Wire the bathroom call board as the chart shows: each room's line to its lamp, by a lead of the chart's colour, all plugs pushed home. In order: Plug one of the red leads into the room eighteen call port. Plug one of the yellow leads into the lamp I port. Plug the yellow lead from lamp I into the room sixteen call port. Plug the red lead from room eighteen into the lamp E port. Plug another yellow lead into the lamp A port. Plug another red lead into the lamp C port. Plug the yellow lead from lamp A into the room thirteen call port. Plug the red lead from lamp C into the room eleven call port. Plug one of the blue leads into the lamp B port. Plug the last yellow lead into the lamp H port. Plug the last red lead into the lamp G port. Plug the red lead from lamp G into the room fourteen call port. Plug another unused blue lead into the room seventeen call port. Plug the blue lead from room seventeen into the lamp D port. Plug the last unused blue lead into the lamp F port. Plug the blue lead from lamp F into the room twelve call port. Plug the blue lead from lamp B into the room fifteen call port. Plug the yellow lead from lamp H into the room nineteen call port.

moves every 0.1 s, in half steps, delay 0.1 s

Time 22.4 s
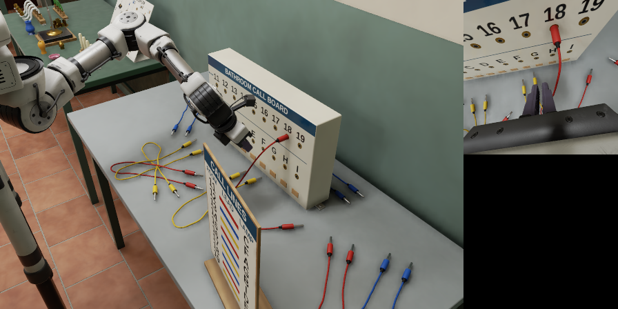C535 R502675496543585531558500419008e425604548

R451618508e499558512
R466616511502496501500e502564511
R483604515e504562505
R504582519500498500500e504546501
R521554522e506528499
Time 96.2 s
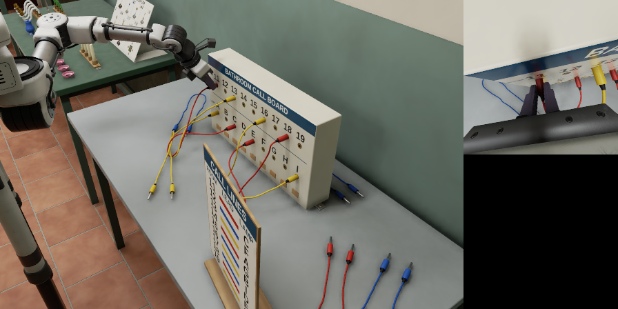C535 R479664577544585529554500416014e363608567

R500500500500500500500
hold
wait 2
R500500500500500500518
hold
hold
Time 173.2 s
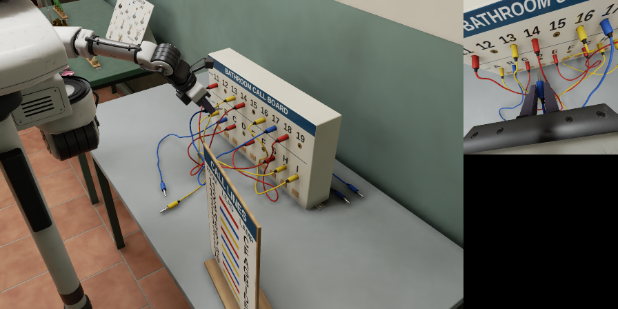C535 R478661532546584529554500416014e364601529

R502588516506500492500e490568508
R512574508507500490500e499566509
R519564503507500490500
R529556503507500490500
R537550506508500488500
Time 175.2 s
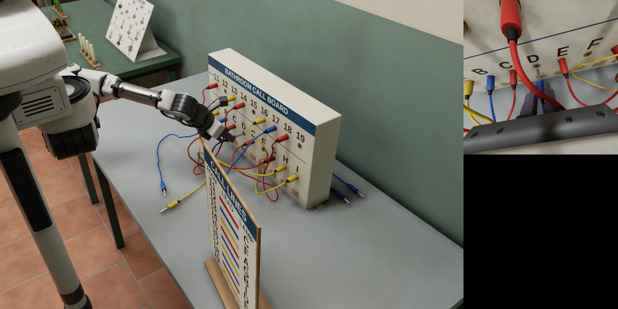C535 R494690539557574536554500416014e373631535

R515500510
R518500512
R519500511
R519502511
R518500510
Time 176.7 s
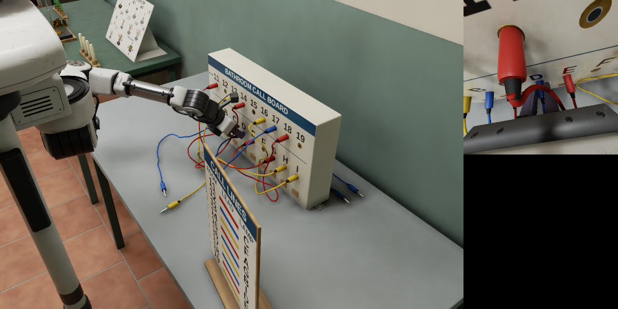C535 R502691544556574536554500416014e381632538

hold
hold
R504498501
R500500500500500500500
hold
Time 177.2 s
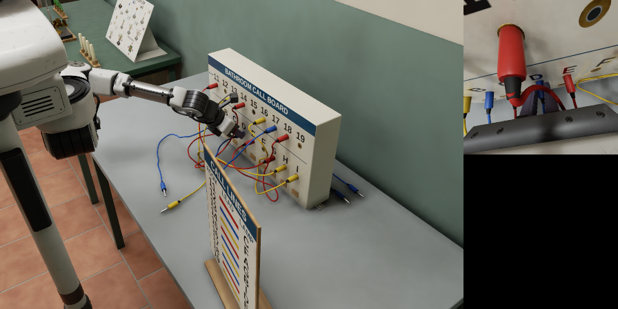C535 R502691544557574536554500416014e380633537

hold
hold
R500500500500500500500
hold
hold
hold
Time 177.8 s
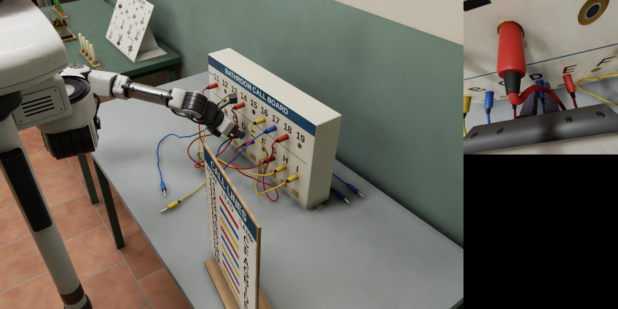C535 R502691544558573537554500416014e380634537

R500500500499500502518
hold
hold
hold
hold
R493490496498502503500
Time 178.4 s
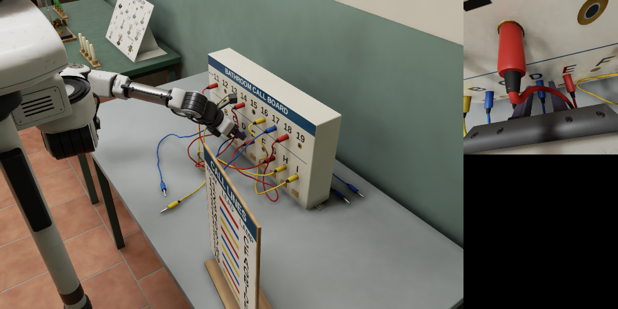C535 R501691543558573537554500416032e380634537

R482472488496502507500
R467444480496506509500
R455418470495508511500e468410493
R445406463492512516500
R444402457489516517500
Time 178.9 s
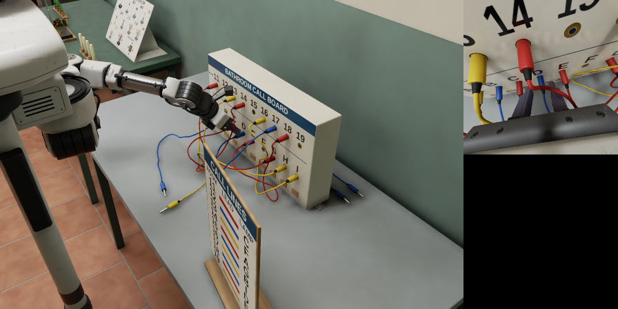C535 R494679539555577532550501414032e373618536

R447398454489518519500
R447398450489520519500
R452400443490524522500
R455402438490528525500e486432474
R466408426491536528500e508438484
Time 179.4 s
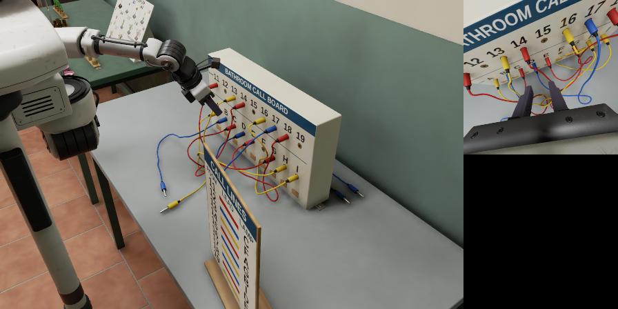C535 R482656529547586519537500407032e366601530

R478416415493544529500e529448496
R502442405494550527500e564462512
R527476400496552527500e601494537
R545510412498548521500e617520545
R552530431500540514500
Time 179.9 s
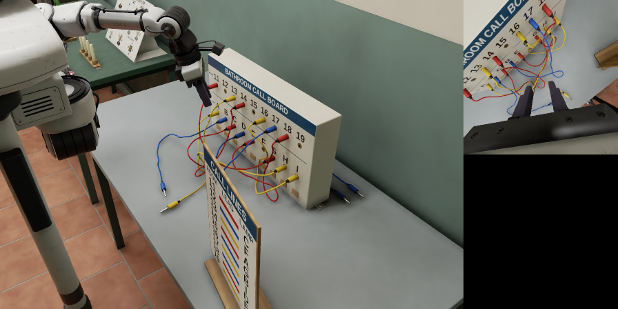C535 R481639505527596499496500400032e383592533

R546536454500528507500
R536530469501520503500
R522520481500512500500
hold
hold
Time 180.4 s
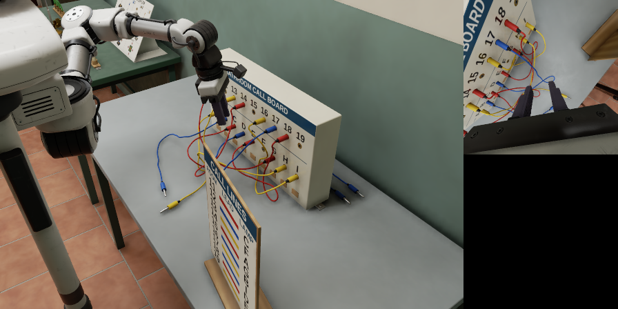C535 R490646496521598495476500403032e396594537

hold
R500500500
B502499500
B509493500
B520484499
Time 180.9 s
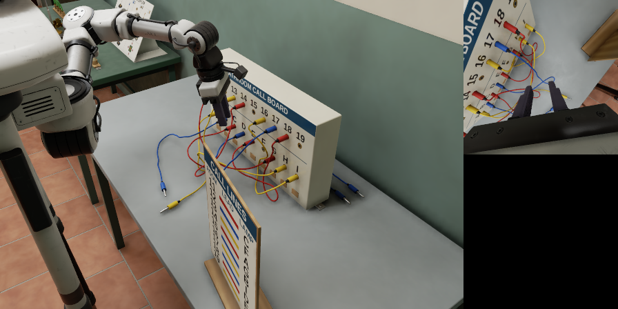C535 R491646496522597495476500403032e397594537

B529477499
B530477499
B522484499
hold
hold
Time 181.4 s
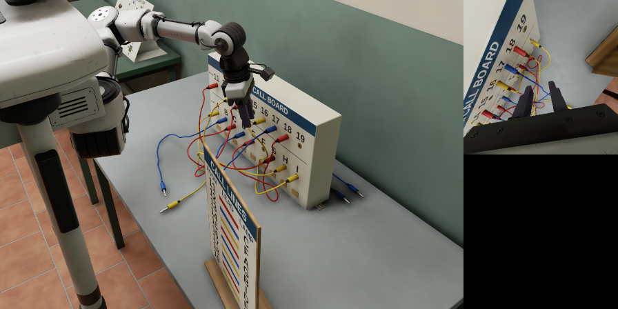C535 R507646494521598495476500403032e412594536

hold
hold
hold
hold
hold
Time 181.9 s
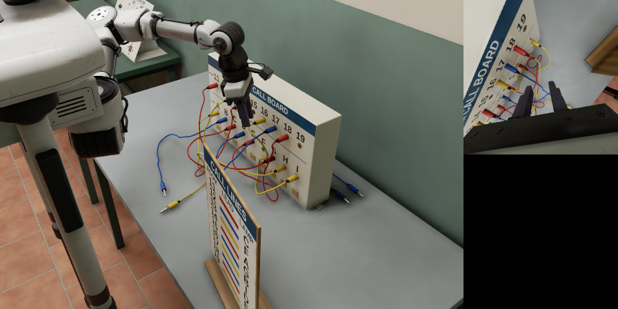C535 R506646494522597495476500403032e412594536

R517500482501510506500
R538500461504520512500
R562502436508532520500
R577504422510538524500e672502481
R585508410514544526500
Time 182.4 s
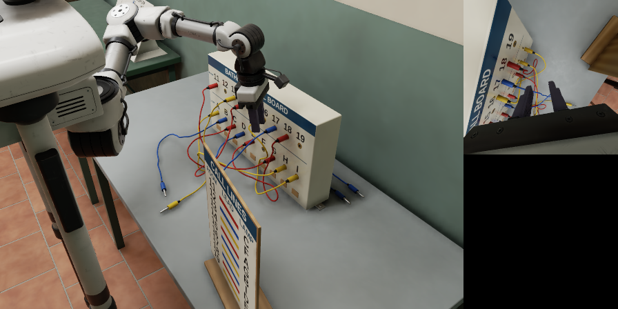C535 R516646483509600496457500410032e436592534

R590514409515546527500
R595524417521548526500
R600534430524550526500e665502399
R604548457527552525500e641502390
R605558487530552523500e619510392
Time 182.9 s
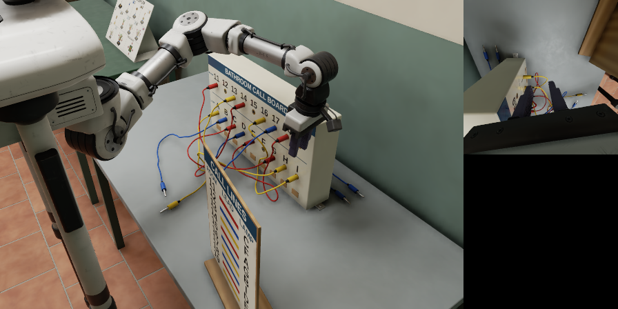C535 R538652465488599512427500432032e472593518

R604566517533550520500e596528403
R601572536532546517500e580540414
R599576547532542514500e565546421
R598576551530540508500e554546428
R596580550530540506500
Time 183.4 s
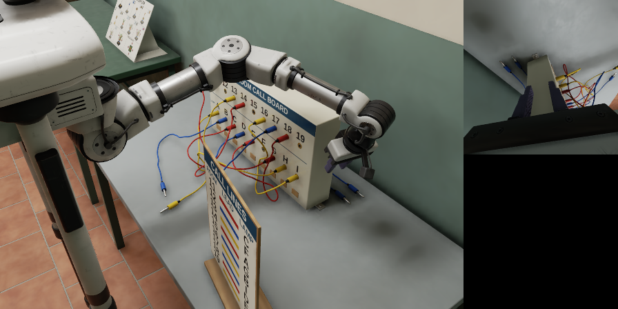C535 R566672472484587547405499469032e499603490

R592584550531538504500
R586592544531536501500
R579594541529534500500
R561592539523528498500
R543582541516520498500
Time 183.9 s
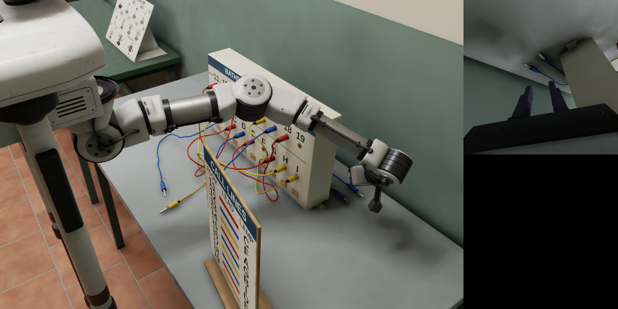C535 R586694482498573569400499498032e507621474

R523566537508510498500
R512548532504504498500
R504526519501502498500
hold
hold
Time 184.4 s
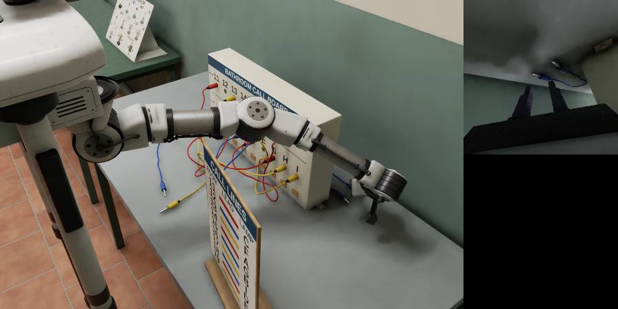C535 R589704488502570572400500503032e508629471

hold
R502502504500500500503
R503504507
R503506509
R502506511
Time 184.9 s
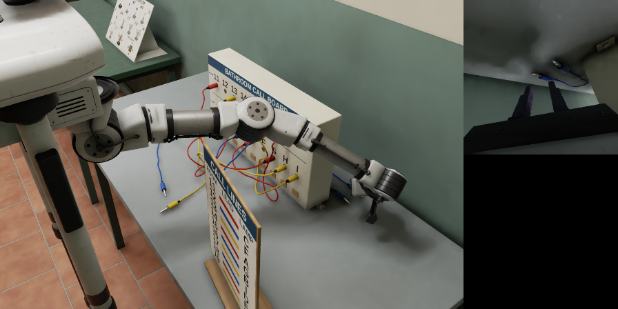C535 R589704489502570572400500503035e508630471

R502506511
R502506511
R502506511
R502506511
R502506511
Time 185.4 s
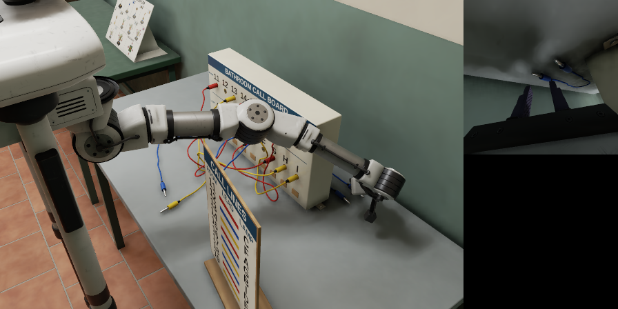C535 R590706492502570572400500503035e507631472

R502506511
R503508507
R502510504
R500512500
R500512500
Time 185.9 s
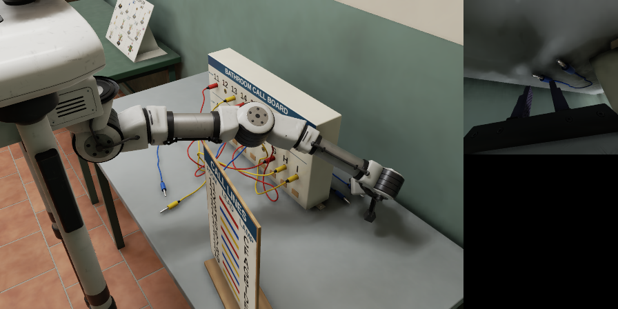C535 R590708494502570572400500503035e507633471

R500512500
R501512498
R500512500
R500512500
R500512500
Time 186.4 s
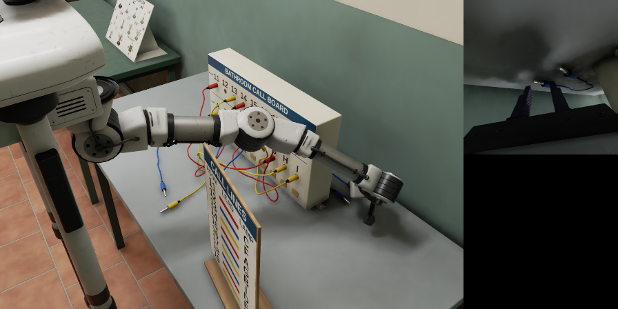C535 R590711494502570572400500503035e507636470

R500512500
R500512500
R500512500
R500512500
R500500500
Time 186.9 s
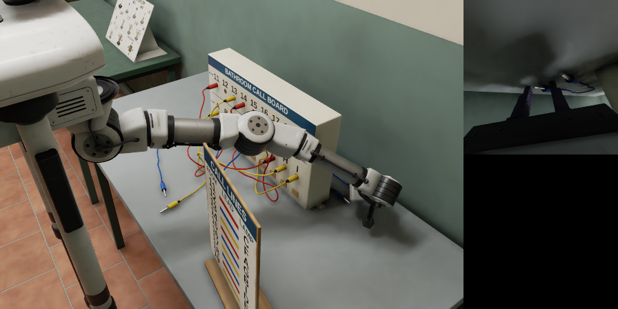C535 R590713494502569572400500503035e507638468

hold
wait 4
R500500500500500500465
hold
hold
hold
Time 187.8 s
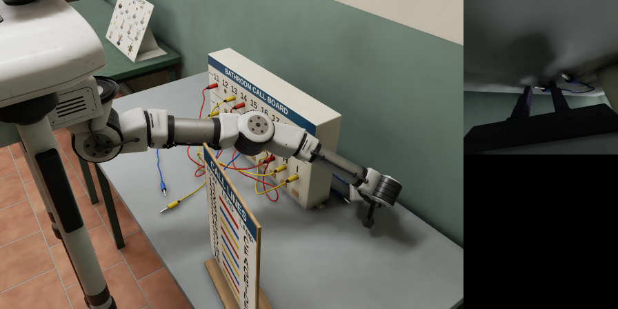C535 R590713494502570572400500503035e507638469

hold
hold
hold
hold
hold
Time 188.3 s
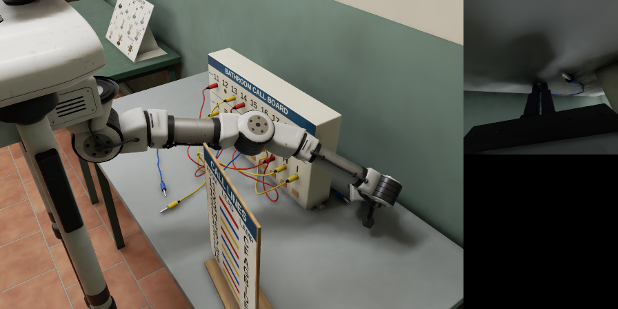C535 R590713494502570572400500503005e507638469

hold
R509494480496506499500
R519488457493512500500
R521480432487518501500
R514478418482520502500
R503480410479520503500
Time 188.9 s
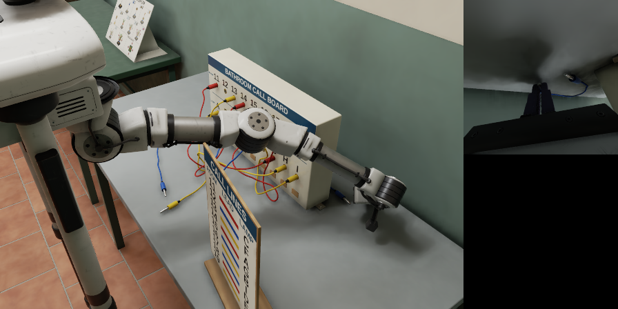C535 R594710482509575565401500514005e508633469

R494484409479518503500e502466516
R485488408479516503500e499468516
R476490409481512504500e501474510
R467494413482508505500
R462496417487506505500
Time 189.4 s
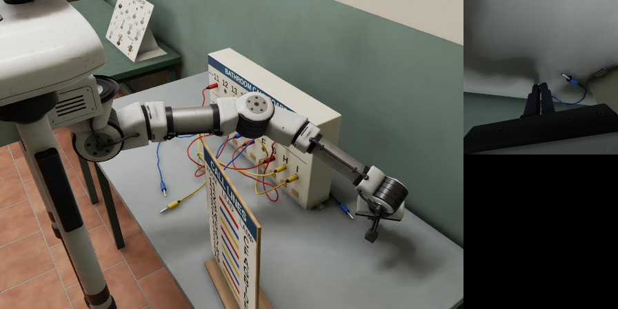C535 R589707459514585550403501526005e508626473

R456494418488506504500
R450496420489504505500e498488503
R445498424491504503500e499486504
R440500428492502502500e501486503
R435502432493502503500
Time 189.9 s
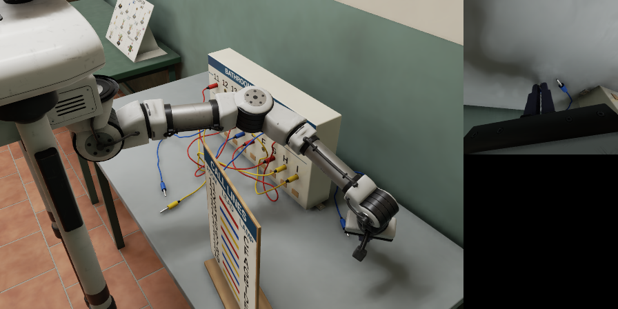C535 R578706441514590542404501530005e507624474

R434498437493502503500
R430500439495502504500
R428502442495500504500e500496500
R424504444496500502500
R424504449496500502500
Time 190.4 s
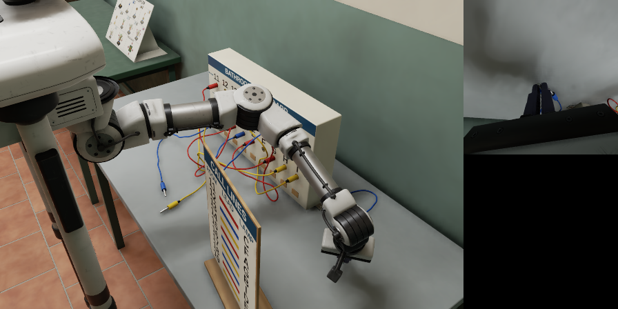C535 R561706425512592538405500531005e507623475

R424508451
R431510456e503504488
R444510462500500500500e505502482
R460508473
R477506487
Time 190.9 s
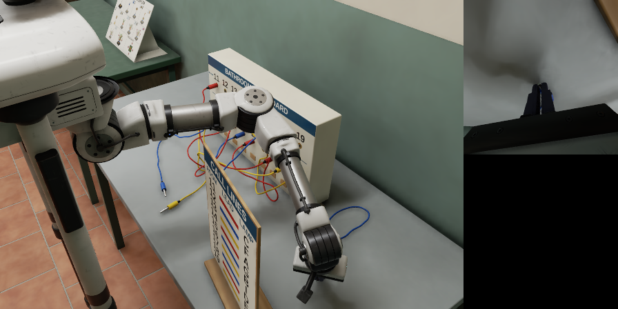C535 R543708413512592537405501531005e508624472

R491504496
hold
hold
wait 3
R503504488503498499500
R506510473506494499500
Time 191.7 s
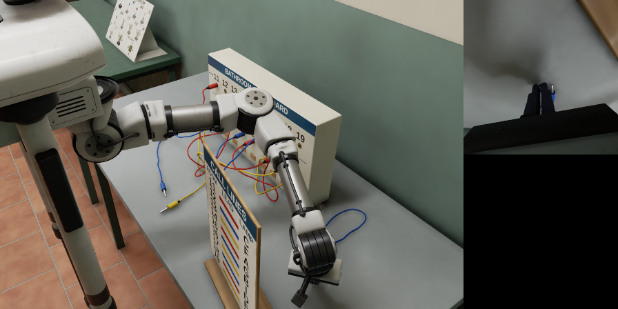C535 R542708413512592537405500531005e508624471

R509516465507494497500
R508518467507494497500
R507514476504496498500
R504510486501498498523
R503506495
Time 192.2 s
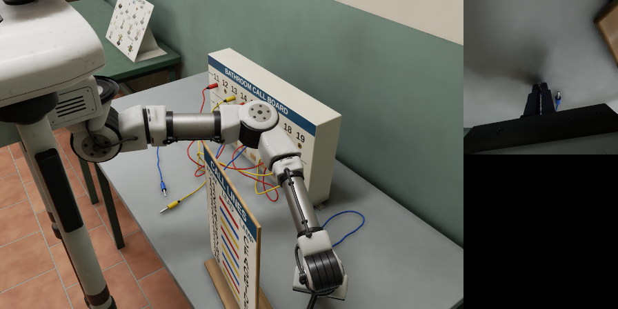C535 R544711406512590543403500526005e510628461

R501504498
hold
hold
hold
hold
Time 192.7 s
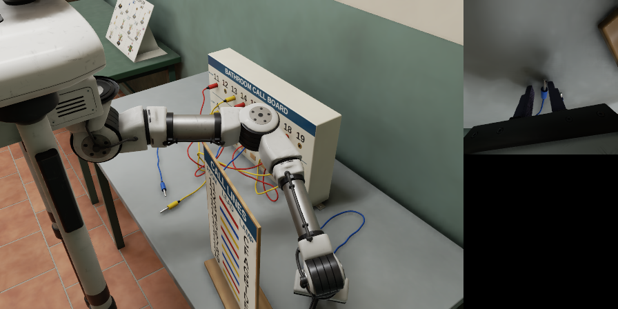C535 R544712406512590542403501526028e510628461

hold
R501500503488502504504
R499498504476506508500e491496557
R499496512459508514500
R501496513450510517500
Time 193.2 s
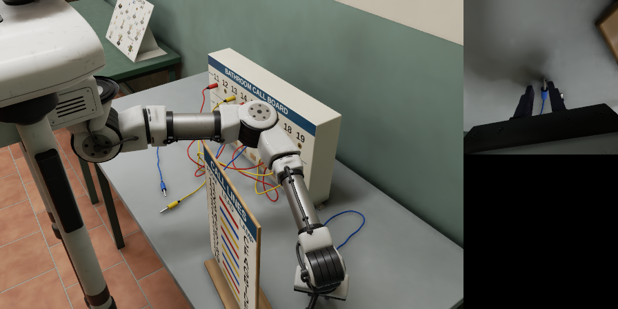C535 R544712406510594532404501529032e508628470

R504494515441510520500
R503494514439512522500
R503494514438512524500e449556591
R501494513438512524500e449560572
R503492514440510525500
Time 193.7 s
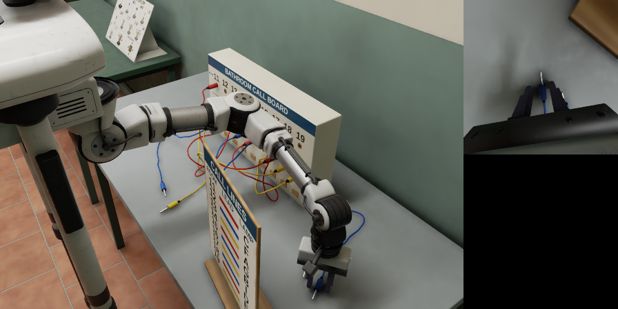C535 R544710409493598482407500538032e497640495

R503492514442510526500
R502494511447510525500
R501496510457510521500
R500496507467508517500
R501496506477504513500
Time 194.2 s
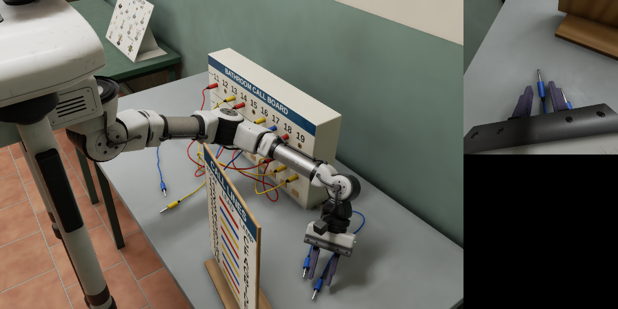C535 R545708412473579445410500544032e489654499

R501498503487502505500
hold
R500500500500500500500
hold
hold
hold
